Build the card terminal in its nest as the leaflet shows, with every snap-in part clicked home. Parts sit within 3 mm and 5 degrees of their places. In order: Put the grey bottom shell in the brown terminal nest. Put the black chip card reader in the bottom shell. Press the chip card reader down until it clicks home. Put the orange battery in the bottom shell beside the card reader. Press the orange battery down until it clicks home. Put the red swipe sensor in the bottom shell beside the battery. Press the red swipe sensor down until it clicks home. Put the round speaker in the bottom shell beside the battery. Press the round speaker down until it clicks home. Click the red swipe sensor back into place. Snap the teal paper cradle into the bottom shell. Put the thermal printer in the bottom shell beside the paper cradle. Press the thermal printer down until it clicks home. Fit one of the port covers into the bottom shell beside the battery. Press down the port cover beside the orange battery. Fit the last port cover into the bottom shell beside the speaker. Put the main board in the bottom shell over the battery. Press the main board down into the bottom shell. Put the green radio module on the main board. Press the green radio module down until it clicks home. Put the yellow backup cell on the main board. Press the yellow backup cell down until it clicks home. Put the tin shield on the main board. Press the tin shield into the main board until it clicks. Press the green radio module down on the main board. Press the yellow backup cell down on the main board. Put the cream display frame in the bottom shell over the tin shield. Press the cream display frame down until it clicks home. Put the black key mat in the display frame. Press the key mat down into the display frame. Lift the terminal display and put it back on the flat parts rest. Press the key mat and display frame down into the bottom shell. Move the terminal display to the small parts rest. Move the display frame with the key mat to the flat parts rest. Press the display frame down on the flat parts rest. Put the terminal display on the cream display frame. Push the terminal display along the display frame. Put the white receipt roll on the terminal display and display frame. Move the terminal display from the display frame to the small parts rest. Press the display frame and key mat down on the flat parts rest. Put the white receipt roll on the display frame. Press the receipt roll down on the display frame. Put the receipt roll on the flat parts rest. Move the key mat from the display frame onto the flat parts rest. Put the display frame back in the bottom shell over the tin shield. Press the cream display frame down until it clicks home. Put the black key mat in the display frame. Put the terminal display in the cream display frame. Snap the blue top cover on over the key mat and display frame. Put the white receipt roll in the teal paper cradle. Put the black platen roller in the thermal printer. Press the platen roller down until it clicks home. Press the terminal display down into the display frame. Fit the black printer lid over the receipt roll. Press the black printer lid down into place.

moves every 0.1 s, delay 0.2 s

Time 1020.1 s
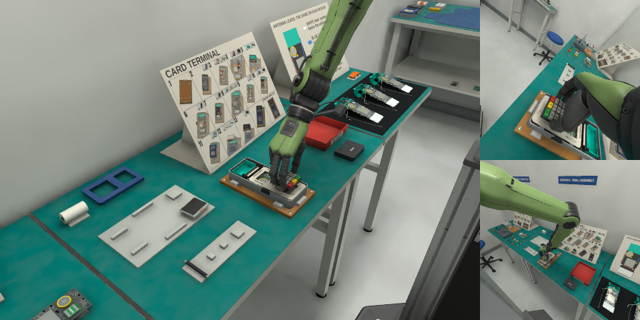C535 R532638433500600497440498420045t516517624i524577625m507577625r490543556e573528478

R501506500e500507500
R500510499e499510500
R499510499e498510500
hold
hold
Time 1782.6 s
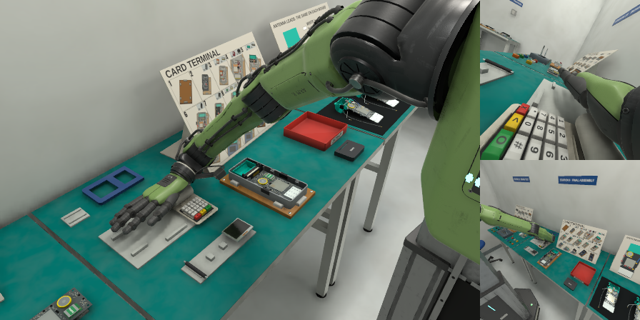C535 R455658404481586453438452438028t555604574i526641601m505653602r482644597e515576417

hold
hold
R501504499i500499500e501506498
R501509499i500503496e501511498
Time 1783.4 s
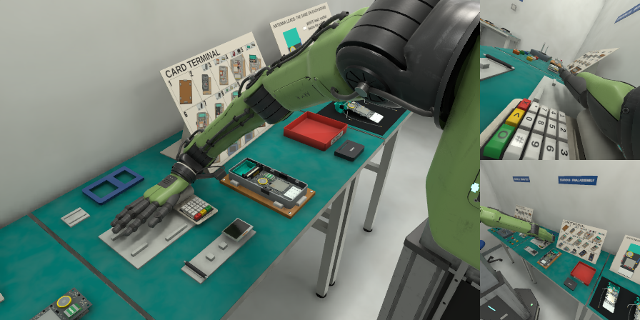C535 R455660405481588457437456436028t555604574i526640601m505653602r482644597e515577418

Ri500499500
Ri501503496
hold
hold
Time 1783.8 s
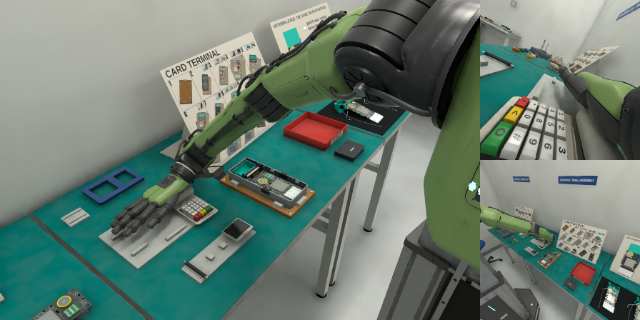C535 R455661406482589459436457436027t555604574i526639602m505653602r482644597e515576418

hold
hold
Ri500499500
R502501493i500503496
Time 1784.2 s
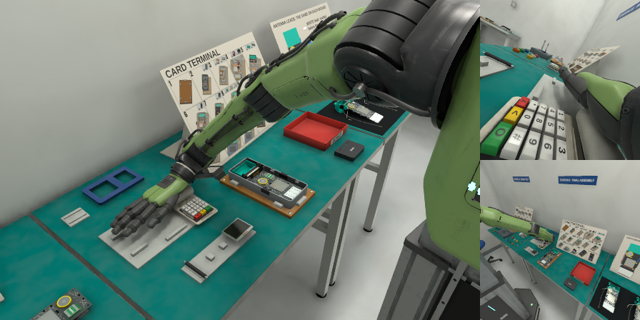C535 R455661405482589458436457436028t555604574i527641600m505653602r482644597e515576418

R502497493
R502493494e502505492
R502492494
Ri500499500
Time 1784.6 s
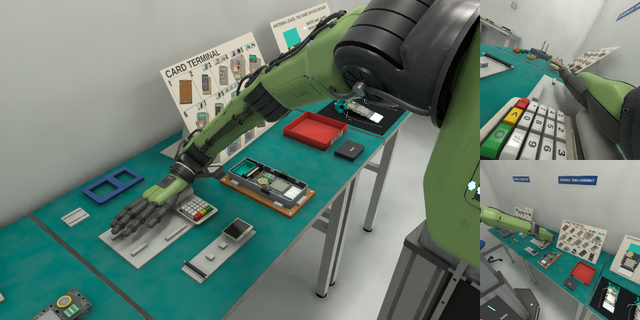C535 R455660405482588457437456436028t555604574i526641601m505653602r482644597e515576418

Ri500503496
hold
hold
hold
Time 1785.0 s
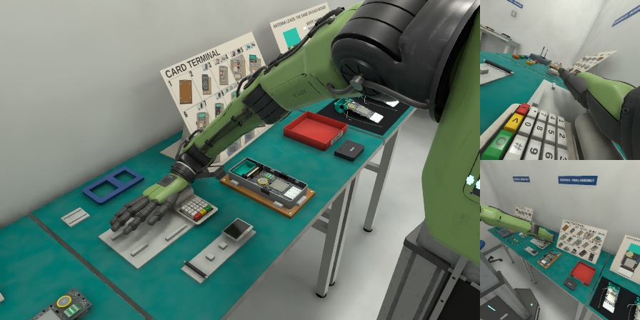C535 R455658404481586453438452438028t555604574i526640602m505653602r482644597e515576417

R501500499
R502504499i500499500
R502508499e501509498
R502510499i501503496e501512498
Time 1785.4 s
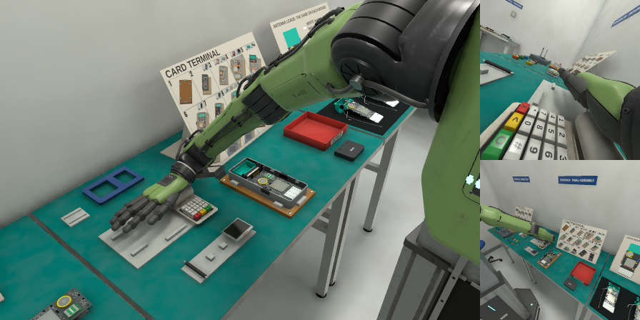C535 R455658404480586452438452438028t555604574i526641600m505653602r482644597e515577417

hold
R500506497
hold
hold
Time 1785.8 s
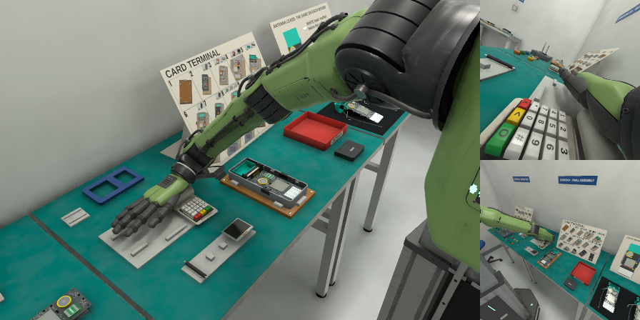C535 R455660405482588457437456436028t555604574i527640601m505653602r482644597e515577418

Ri500503496
hold
hold
hold
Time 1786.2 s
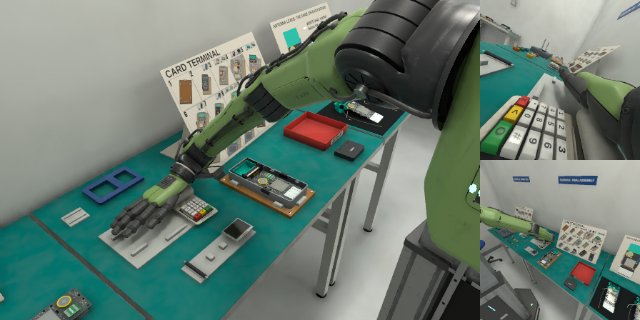C535 R455661406482590459436458436028t555604574i526640601m505653602r482644597e515576418

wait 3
R503497492
R503493493e502507492
R503491493e502504492
R503493494
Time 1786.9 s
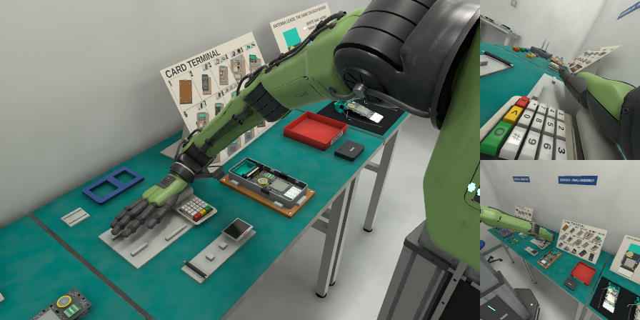C535 R455660405482589458436457436028t555604574i526640601m505653602r482644597e515576418

hold
hold
hold
hold
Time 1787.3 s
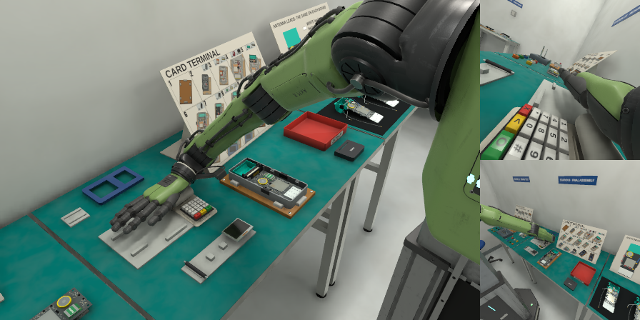C535 R455658404480586453438452438028t555604574i526640601m505653602r482644597e515576417

hold
R501502499
R501506500e500508499
R501509500e500511499
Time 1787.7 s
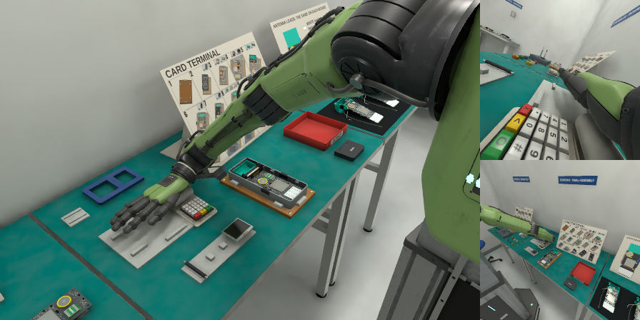C535 R455658404480586452438451438028t555604574i526640601m505653602r482644597e515577417

R501509499
hold
R501504497
hold
